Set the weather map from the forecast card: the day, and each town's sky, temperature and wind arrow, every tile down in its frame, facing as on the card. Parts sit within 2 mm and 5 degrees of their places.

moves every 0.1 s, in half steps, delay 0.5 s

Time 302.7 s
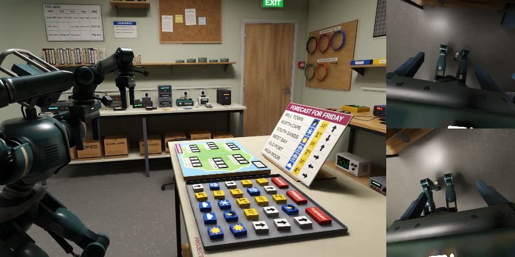C513 R416553444501600500497500400110e367514390 L431534524500600500497500400110e378497574

hold
R500496500 L500496500
R500486500e500486500 L500486500e500486500
R500472500e500470500 L500472500e500470500
R500460500e500460500 L500460500e500460500
R500452500e500456502 L500452500e500458498
R500448500e500456502 L500448500e501458496
R500452500e500458502 L500454500e500458498
R500460500e500460500 L500460500e500460500
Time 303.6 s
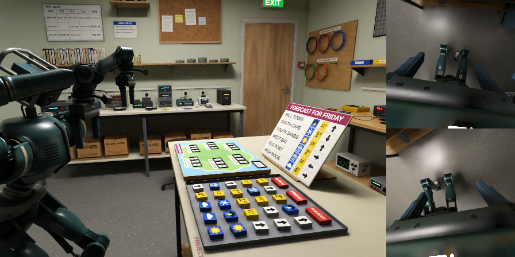C513 R416552444501600500497500400110e367513390 L431533524499600500497500400110e378496574

R500462500e500460500 L500460500e500460500
R500460500e500460500 L500460500e500460500
R500462500e500460498 L500462500e500460502
R500462500e500460498 L500462500e500458502
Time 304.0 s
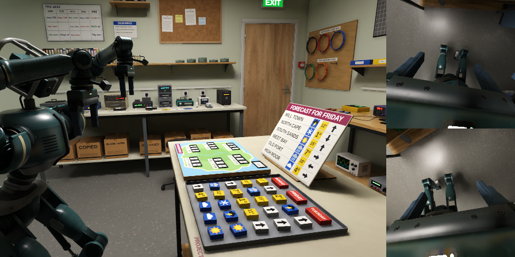C513 R416542444501600500497500400110e366504390 L431522524500600500497500400110e378487573

R500460500e500458500 L500460500e500458500
R500458500e500458500 L500458500e500458500
R500458500e500458500 L500458500e500458500
R500462500e500460498 L500462500e500458502
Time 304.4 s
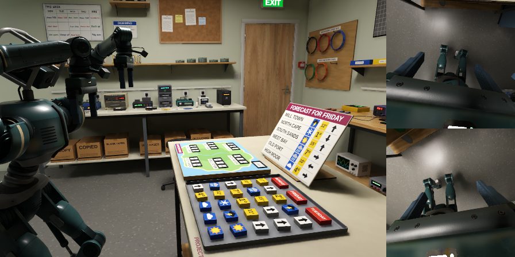C513 R416532444501600500497500400110e366495390 L431512524500600500496500400110e378478573

R500474500e501464496 L500474500e499462504
R500488500e500480498 L500488500e499478504
hold
hold
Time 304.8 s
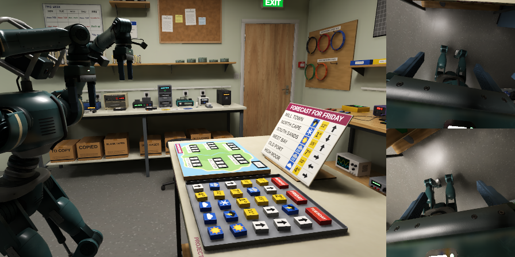C513 R416523444501600500497500400110e367486390 L431503524500600500497500400110e378469573

hold
L500498500
hold
B504499498
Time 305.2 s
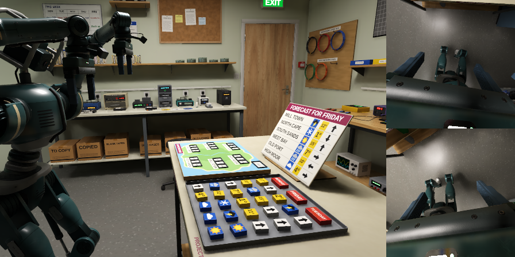C513 R416518444501600500497500400110e367479390 L431499524500600500497500400110e377462574

B511496494
B521492488
B530489482
B539486477
B546483473
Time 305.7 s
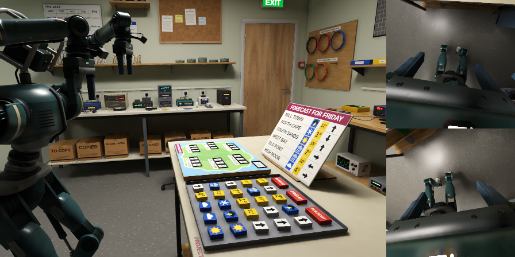C513 R416518444501600500497500400110e367479390 L431499524500600500496500400110e377462574

B552481470
B557479467
B560477465
B563476463
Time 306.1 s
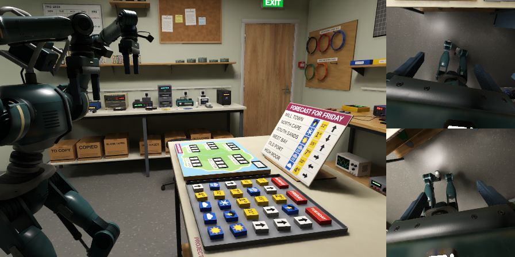C513 R424518436501600500493500400110e371479385 L441499516500600500492500400110e388462569

B564475462
B564475462
B562476464
B558478466
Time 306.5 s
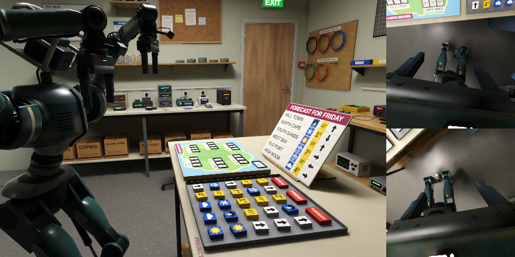C513 R440518418501600500484500401110e382479373 L465499495500600500483500401110e415462554

B554480468
B549482471
B542485475
B533488480
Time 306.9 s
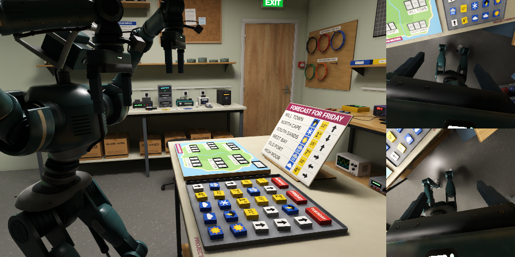C513 R457518394501600500472500404110e394479355 L491499467500600500472500404110e448462532

B525491485
B516494491
hold
hold
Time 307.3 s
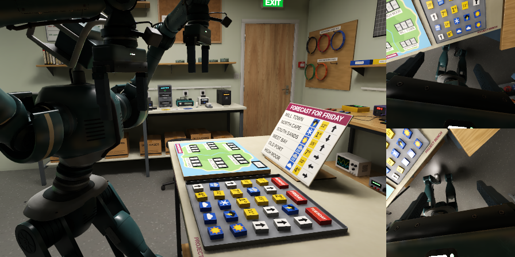C513 R469518372501600500464500407110e403479340 L510499443499600501463500407110e474462510

hold
hold
hold
hold
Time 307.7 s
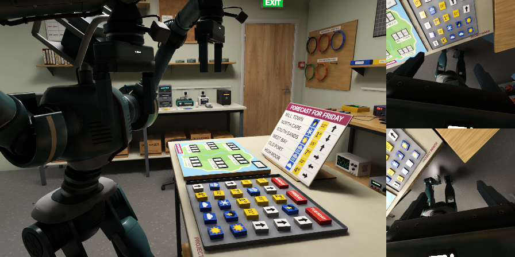C513 R474518363501600500460500408110e407479332 L517499432499600501460500409110e485462498

hold
L502502500500498498460
L508506502501492496460e509506504
L520512502500482490460e518510510
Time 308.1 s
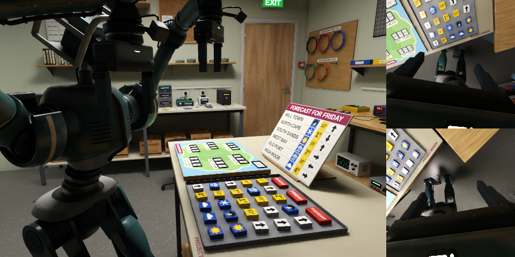C513 R473518364501600500460500408110e407479332 L516499432500600500460500408110e485462498

L532520505500472484460e520512513
L546530506499460475462e515512514
L554534508496450470500e521516515
L558536507493448468500e521516515
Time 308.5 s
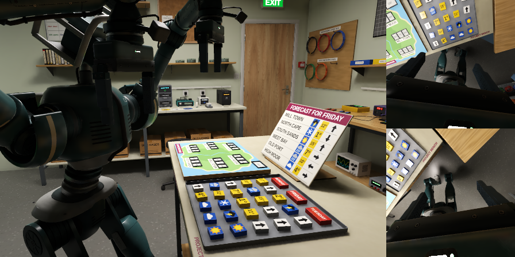C513 R473518363501600500460500408110e407479332 L517499432501600501461501408101e485462498

L560536507491448467500e520516513
L557534509489448467500e522516513
L556532508485450468500e518514512
L548528507484458472500e508508508
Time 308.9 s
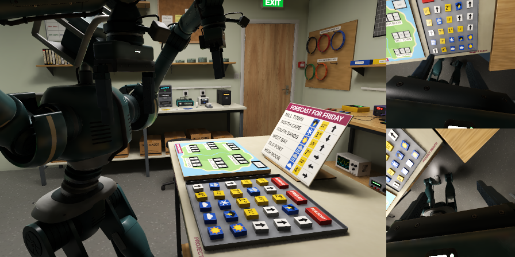C513 R473518363501600500460500408110e407479331 L524504433515599502485505401065e489464501

L538522506487468477500e509508504
L524514503491480486500e511510505
L512508501495490493500e512510503
hold
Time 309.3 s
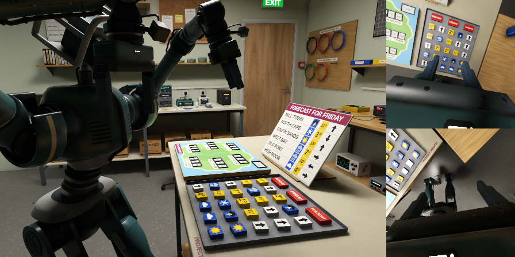C513 R473518363501600500460500408110e407479332 L537512435537593505523496403050e494468504

hold
hold
hold
L502508500500498500500
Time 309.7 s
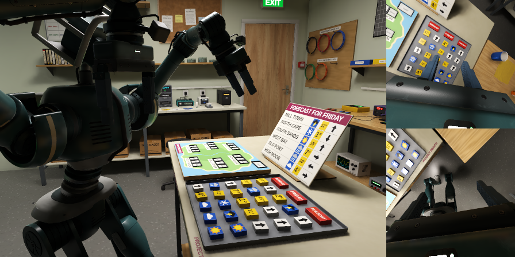C513 R473518363501600500460500408110e407479331 L544516436549587506541483411050e496470505

L506520501498496502500
L518540502493488505500
L530556505488480508500
L540572505485474511500
L546584506482468514500
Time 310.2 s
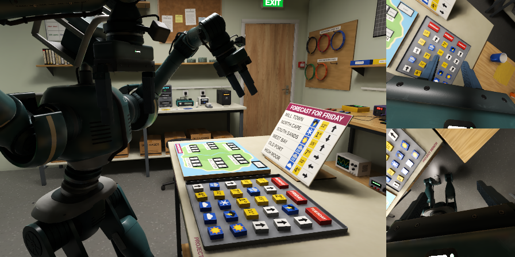C513 R473518363501600500460500408110e407479331 L544517436549587507542483411050e497471505

L552596508480464514500
L552602506482464514500
L552608508484462515500e549566493
L552608508484462515500e545568492
